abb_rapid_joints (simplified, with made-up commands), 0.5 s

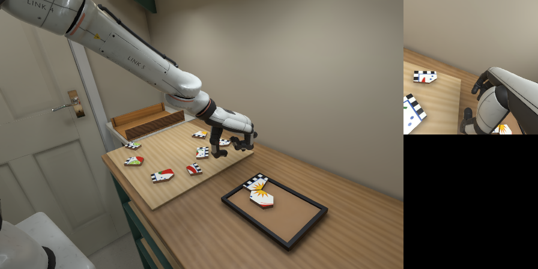R joints 10 18 114 -60 22 69, 665 -146 56, 4 -1 -100, 81 -59 4, 27, tips 24 33 155, 24 100 156, 9 62 105, -14 57 94, -30 56 85. Torso joints 503. Base. Camera 114 -495 455, 68 59 -44, 61 -78 -11
MoveAbsJ [9.8,18.3,113.6,-60.0,22.2,68.7], v10, fine, tool0;
g_MoveTo 27.1;
Set_thumb [23.8,32.6,155.0];
Set_index [23.7,100.2,156.2];
Set_middle [9.2,61.8,104.8];
Set_ring [-13.8,57.0,93.8];
Set_little [-30.4,55.6,84.8];
Set_torso [503.0];
Set_base [0.0,0.0,0.0];

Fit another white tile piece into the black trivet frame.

MoveAbsJ [-8.7,23.8,106.7,-67.5,48.8,88.1], v300, fine, tool0;
g_MoveTo 26.9;
Set_thumb [23.8,32.9,155.0];
Set_index [23.6,100.2,156.1];
Set_middle [9.3,61.6,104.2];
Set_ring [-13.8,57.2,93.4];
Set_little [-30.1,55.6,84.9];
Set_base [-0.1,-0.2,0.0];
